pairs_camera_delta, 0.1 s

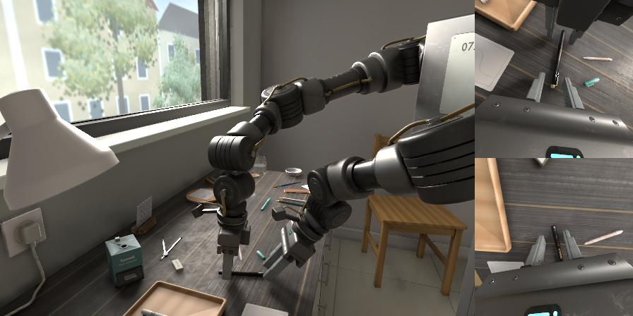R -23 265 708, -8 96 27, 8 -26 96, 36. L 76 265 701, -61 76 25, 8 -26 96, 36. Camera 461, -1 -97 -26

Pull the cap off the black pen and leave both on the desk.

R: position x=+0 y=+6 z=+1 | L: position x=+0 y=+6 z=+2 rotation rx=+0.0 ry=+0.0 rz=+0.0
